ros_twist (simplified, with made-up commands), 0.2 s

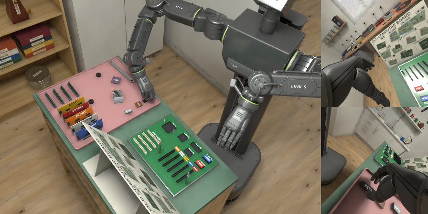R 357 -355 36, 0 0 -100, 24 97 0, 27, tips 13 20 104, 20 59 105, 6 59 105, -8 34 55, -18 33 50. L 515 111 330, 0 0 -100, -100 0 0, 81, tips 13 10 103, 18 -89 104, 3 -90 105, -11 -90 102, -24 -88 86. Base. Camera 1149 266 1202, -52 -36 -78, -61 79 4

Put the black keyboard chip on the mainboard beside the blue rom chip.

right_twist: {linear: {x: 0.001, y: -0.006, z: -0.021}, angular: {x: -0.03, y: 0.00, z: 0.04}}
right_gripper: {position: 0.027}
right_thumb: {thumb_x: 0.000, thumb_y: 0.000, thumb_z: 0.000}
right_index: {index_x: 0.000, index_y: 0.000, index_z: 0.000}
right_middle: {middle_x: 0.000, middle_y: 0.000, middle_z: 0.000}
right_ring: {ring_x: 0.000, ring_y: 0.000, ring_z: 0.000}
right_little: {little_x: 0.000, little_y: 0.000, little_z: 0.000}
left_twist: {linear: {x: 0.000, y: 0.000, z: 0.000}, angular: {x: 0.00, y: 0.00, z: 0.00}}
left_gripper: {position: 0.081}
left_thumb: {thumb_x: 0.000, thumb_y: 0.000, thumb_z: 0.000}
left_index: {index_x: 0.000, index_y: 0.000, index_z: 0.000}
left_middle: {middle_x: 0.000, middle_y: 0.000, middle_z: 0.000}
left_ring: {ring_x: 0.000, ring_y: 0.000, ring_z: 0.000}
left_little: {little_x: 0.000, little_y: 0.000, little_z: 0.000}
cmd_vel: {linear: {x: 0.000, y: 0.000}, angular: {z: 0.00}}
